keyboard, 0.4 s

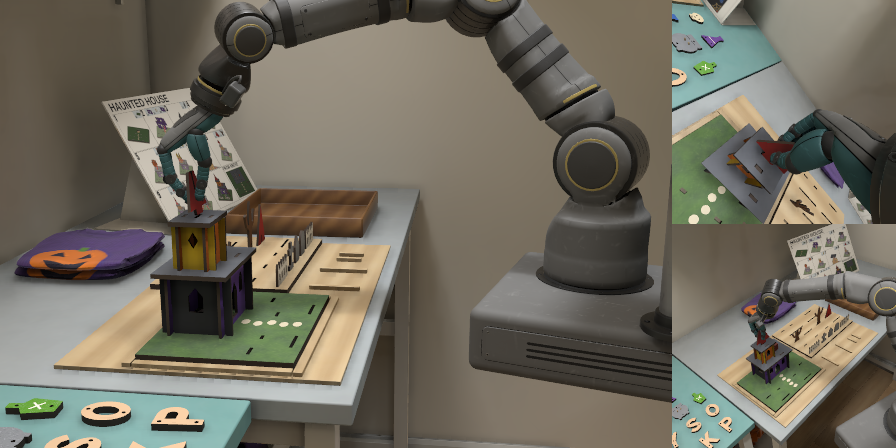R -187 215 1064, 17 98 4, -98 16 12, 0, tips 13 33 104, 17 46 105, 3 46 105. Base. Camera 415, 0 23 97, 100 1 0

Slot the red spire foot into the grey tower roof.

> a1 f3 x1
